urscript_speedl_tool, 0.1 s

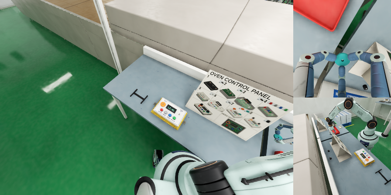R 769 610 92, -4 100 4, -81 -6 59, 32, tips 0 -24 132, 21 11 133, -21 12 134. Base. Camera 1536, 0 86 51, 100 0 0

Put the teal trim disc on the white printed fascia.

speedl(in_tool([0.258, -0.029, -0.069, 0.00, -0.03, -0.09]), a=5)
rq_move(224)
set_thumb([0.000, 0.000, 0.000])
set_index([0.000, 0.000, 0.000])
set_middle([0.000, 0.000, 0.000])
set_base([0.000, 0.000, 0.00])
